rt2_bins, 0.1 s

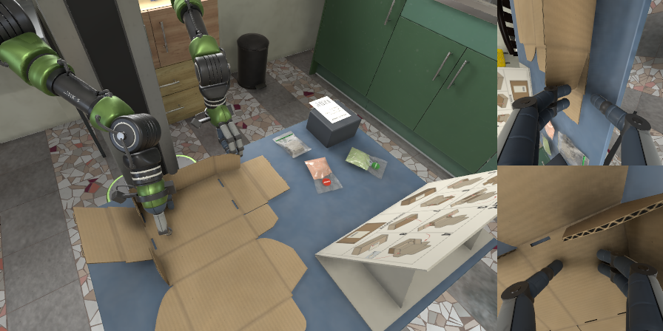R 461 -54 20, 1 6 -100, -95 30 1, 50, tips 0 -35 145, 12 33 147, -12 33 147. L 367 187 35, 70 -1 -71, -71 1 -70, 29, tips 0 24 145, 12 -21 146, -12 -22 147. Base. Camera 852 -83 640, -53 36 -77, 53 85 3

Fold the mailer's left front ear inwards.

0 128 128 128 128 128 128 151 128 128 128 128 128 128 128 128 128 132 125 129 129 135 128 169 128 133 128 128 121 128 128 122 128 128 128 128
